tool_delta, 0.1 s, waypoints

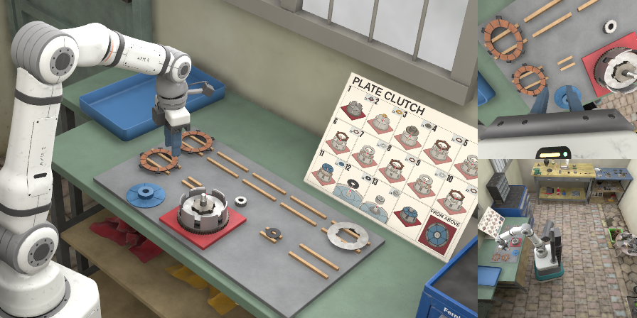R -111 1056 1502, 1 100 -1, 42 -1 -91, 35. Base. Camera 1176, 3 59 81, 100 -5 0

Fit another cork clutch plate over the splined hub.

R496423530500501491500 B500500500
